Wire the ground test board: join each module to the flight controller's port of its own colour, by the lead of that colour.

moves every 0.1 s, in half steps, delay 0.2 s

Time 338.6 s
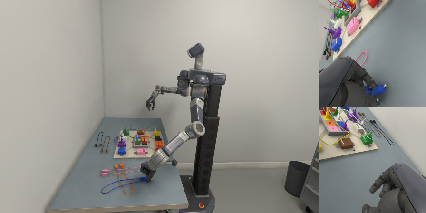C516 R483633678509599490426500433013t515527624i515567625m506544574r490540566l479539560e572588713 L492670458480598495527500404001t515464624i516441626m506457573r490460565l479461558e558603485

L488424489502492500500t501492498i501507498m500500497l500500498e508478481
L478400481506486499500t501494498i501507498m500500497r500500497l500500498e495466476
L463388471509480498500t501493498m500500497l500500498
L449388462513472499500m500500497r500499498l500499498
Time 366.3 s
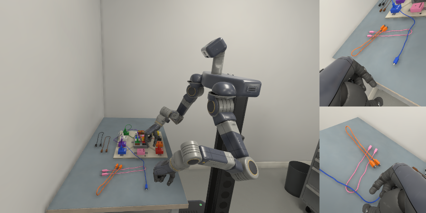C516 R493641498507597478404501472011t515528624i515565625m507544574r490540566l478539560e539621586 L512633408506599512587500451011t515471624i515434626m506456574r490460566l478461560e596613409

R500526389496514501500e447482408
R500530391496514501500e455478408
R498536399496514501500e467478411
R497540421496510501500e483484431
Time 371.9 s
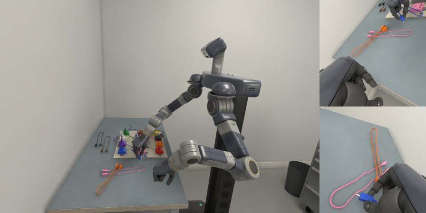C516 R473653493487599511431499427001t515535625i516558626m507545563r490541557l478542551e517607583 L512633409507599512587500451011t515471624i515434626m506456574r490460566l478461560e596613408

R467506612515452526500e525430598
R474512590510462521500i501492498r500500501e519434572
R479516565505472515500e508446545
R490510535502486509500e502468521
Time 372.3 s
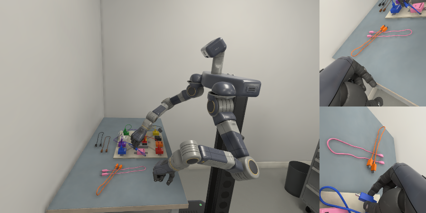C516 R464654518463592514464500407002t515534625i516558626m507545564r490543557l479541552e523594607 L512633409507599512587500451011t515471624i515434626m506456574r490460566l478461560e596613409

R498502510502496502500e499490506
Re496498499
hold
R502498500
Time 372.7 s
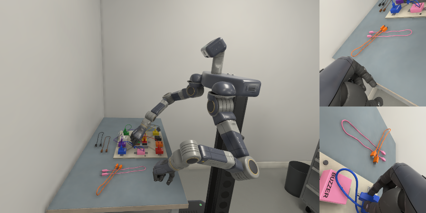C516 R461656527455589511476500403002t515534625i516558626m507545564r490542558l479541552e524587613 L512633409507599512587500451011t515471624i515434626m506456574r490460566l478461560e596612408

R502502500
R504516499500500498500
R509528498499500496500 L502500500
R513518499499500496500
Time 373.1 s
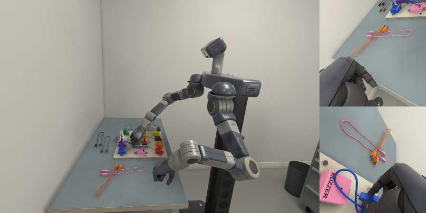C516 R461656527455589511476500403002t515534625i516558626m507545564r490542558l479541552e524587613 L512633409507599512587500451011t515471624i515434626m506456574r490460566l478461560e596613408

R516500500499500496500
R519492498499500496500
R521492498499500496500
R521494497497500493500t501509497m500499501l500500501
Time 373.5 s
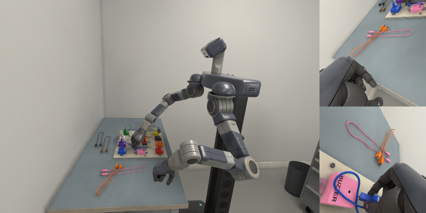C516 R463659527458590510476500403002t515535625i516558626m507545564r490542558l479541552e524588612 L512633409507599512587500451011t515471624i515434626m506456574r490460566l478461560e596613408

R519496498
R511498498498500498500
hold
hold
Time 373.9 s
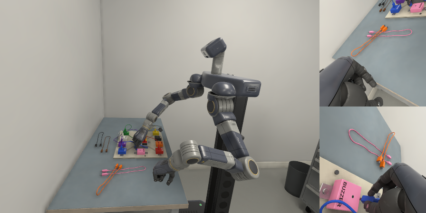C516 R467659526461592509476500403001t515535625i516558626m507544565r490542558l478541553e525587613 L512633409507599512587500451011t515471624i515434626m506456574r490460566l478461560e596613408

Rt500504499i501495498
Rt499499502i500499501m499500509r500498508l501498507
R502494500t499500502i500499501
R500478502t500502501i500498500
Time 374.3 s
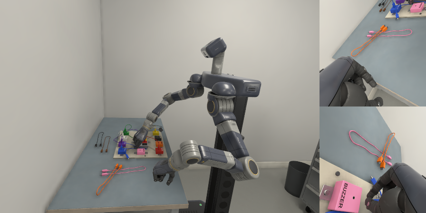C516 R468659526462592509476500403000t516541623i517552625m507544565r490542558l478541553e525587613 L512633409507599512587500451011t515471624i515434626m506456574r490460566l478461560e596613408

R497458503500502500500t501504499i501496499m500500502
R498438510500506500500t501511496i502489496m500500499r500500499l500500499
R500454508t500505498i501494498m500500497r500500497l501500497
hold
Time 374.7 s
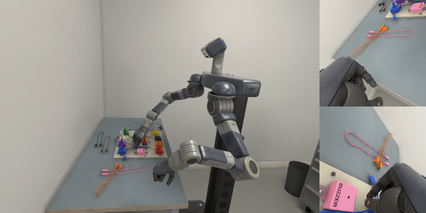C516 R467654526462592509476500403000t515540625i517552626m506544574r490540566l479539560e524585614 L512633409507599512587500451011t515471624i515434626m506456574r490460566l478461560e596613408

Rm500500497r500500497l501500497
R500498500i501496499m501500497
R491490496498508491500t500501499i500499500m500500499r500500499l500501500
R477484491494516482500t500493500i499507501m500500502r500500502l500500502
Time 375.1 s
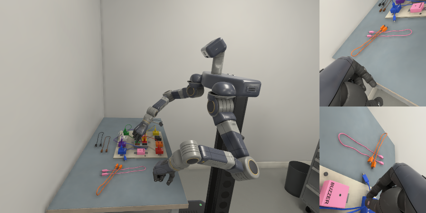C516 R467648527462592510474500404000t515540624i517551625m506544571r490540562l479539557e524582616 L512633409507599512587500451011t515471624i515434626m506456574r490460566l478461560e596613408

R463486484490526473500t500488500i498514500m500500505r500501503l500500503
R452494477485534464500t500489500i498516500r500501503
R446502474480538461500i499509498r500500502l500500502
R444508475476538462500i500503499
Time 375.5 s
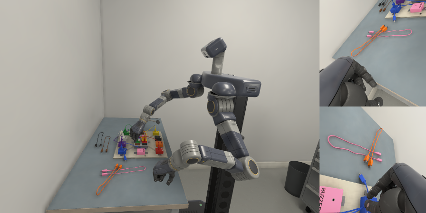C516 R462646525475596509462499407000t515535624i516556627m506544572r490540563l479539558e519580612 L512633409507599512587500451011t515471624i515434626m506456574r490460566l478461560e596613408

R447520478473538463500r500499501
R449530480472538467500
R460540485477530474500e491536459
R474546490483520484500e495532466
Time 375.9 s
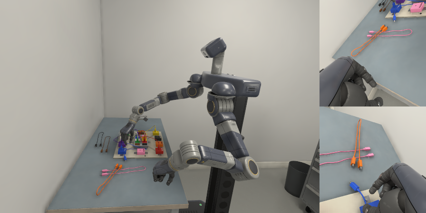C516 R452647519503600497440500420011t515528624i515565625m506544574r490541565l479539559e512585602 L512633409507599512587500451011t515471624i515434626m506456574r490460566l478461560e596613408

R486532497491512494500
hold
R502500502
hold
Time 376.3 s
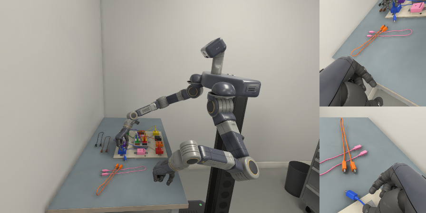C516 R445657515519596479425501434011t515528624i515565625m506544574r490540566l479539560e511592595 L512633409507599512587500451011t515471624i515434626m506456574r490460566l478461560e596613408

R502498500500500500500
R501498496503504497500
R500500492506512491500
R500504490509518486500
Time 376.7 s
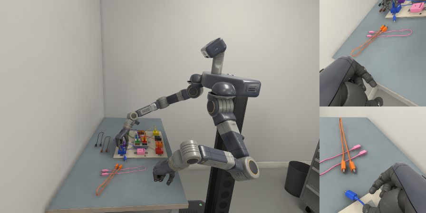C516 R445657515518596479424500435011t515528624i515565625m506544574r490540566l479539560e511592595 L512633409507599512587500451011t515471624i515434626m506456574r490460566l478461560e596613408

R503506488512522482500
R503510484515526481500
R503514484517530477500
R505516487515530477500
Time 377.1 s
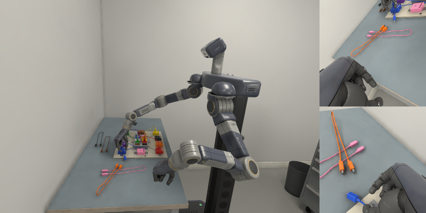C516 R445658513526595483417513445011t515528624i515565625m506544574r490540566l479539560e507588591 L512633409507599512587500451011t515471624i515434626m506456574r490460566l478461560e596613408

R507518489513526480500e479484456
R510522492511518486500
R511524494508512492500
R513526495
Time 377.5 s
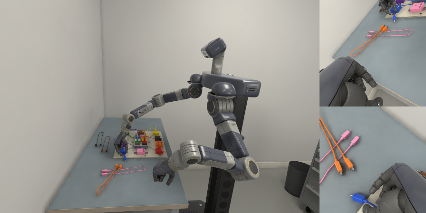C516 R446662510538591487412532466011t515528624i515565625m506544574r490540566l479539560e501584581 L512633409507599512587500451011t515471624i515434626m506456574r490460566l478461560e596613409

R513520497
R508510500
hold
R502500502
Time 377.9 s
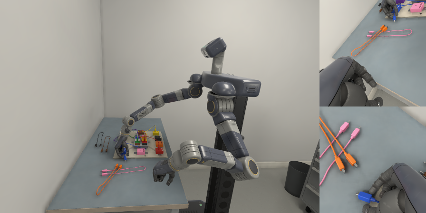C516 R448667508541590488411537472011t515528624i515565625m506544574r490540566l479539560e501585578 L512633409507599512587500451011t515471624i515434626m506456574r490460566l478461560e597612409

hold
Rt500503500i500497500
Rt500505500i500496500
Ri500495500
Rt500504500i500495500
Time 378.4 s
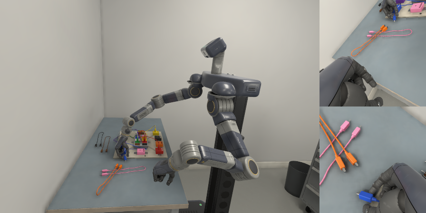C516 R449668508541590488411537472009t515529624i516564625m506544574r490540566l479539560e501586578 L512633409507599512587500451011t515471624i515434626m506456574r490460566l478461560e597612409

Rt500504500i500495500
Rt500504500i500495500
Rt501502499i501497499
Rt501507498i501492497m500500498r500500498l500500498
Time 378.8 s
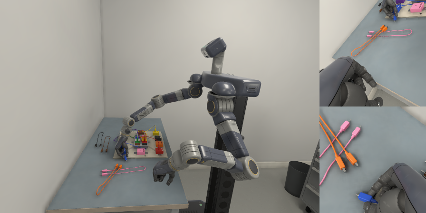C516 R449668508541590488411537472003t515533624i516559626m506544574r490540566l479539560e501586578 L512633409507599512587500451011t515471624i515434626m506456574r490460566l478461560e597612409

Rt501513496i502487495m500500497r500500497l501500497
Rt501514495i502487495m500500497
R502498500t501515495i502486495m500500497r500500497l501501497
R502486500m500500497r500500497
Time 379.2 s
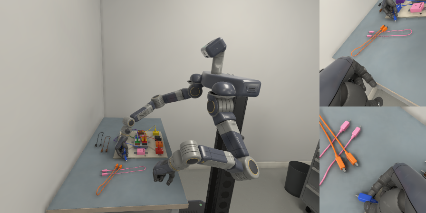C516 R449668508541590488411537472001t515534624i516557625m506544572r490540564l479539557e501586578 L512633409507599512587500451011t515471624i515434626m506456574r490460566l478461560e597612409

R502470498t502513496m500500497l500500498
R502462502502498509500m500500497r500500497l500500498
R503462507503496521500
R504458509507494534500m500500497r500501497l500501498e501464541
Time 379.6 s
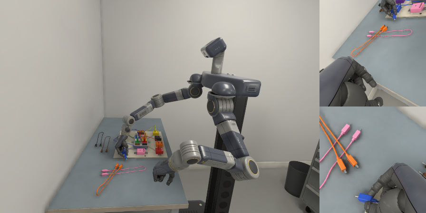C516 R449664508540591488411536472001t514535624i516557625m507544568r490540561l479540555e500584579 L512633409507599512587500451011t515471624i515434626m506456574r490460566l478461560e597612409

R505454513508490545500e501456543
R506458511507490543500
R507466508505492534500t503514496m500500497r499501499l500501499
R503480505503496521500
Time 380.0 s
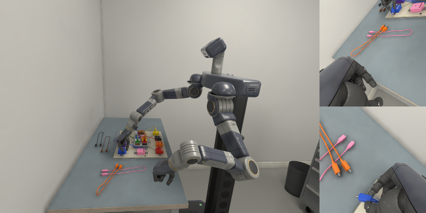C516 R448655510514599495406512468001t514535624i516557625m507544565r490541558l479540552e500577587 L512633409507599512587500451011t515471624i515434626m506456574r490460566l478461560e596613408

R501492504
Rm500501499r500501499l500501499
hold
R502496500t502515495i503484494r500502499
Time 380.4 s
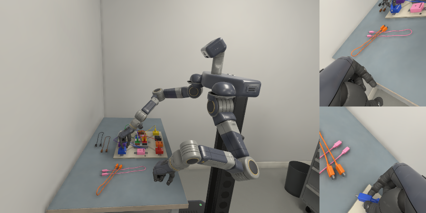C516 R448651511501600497406500466001t515535624i516557625m507545563r490541557l478541552e502575591 L512633409507599512587500451011t515471624i515434626m506456574r490460566l478461560e596613408

R502476502t502517494i503482493
R499452506e496470507
R495426511t503518494e495448513
R494406517502500500500e497442514
R491396523506502501500e502436519
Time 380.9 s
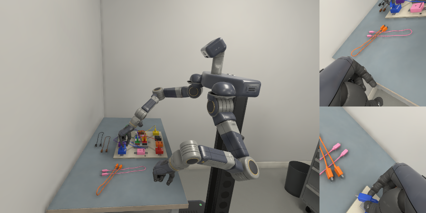C516 R448646511501600497406500466001t515535624i516557625m507545562r490543556l478542551e502572592 L512633409507599512587500451011t515471624i515434626m506456574r490460566l478461560e596613408

R490394528506502501500e503434515
R488398536508504502500e509436516
R487400542510504502500e511438515
R486406552512504503500e516440518
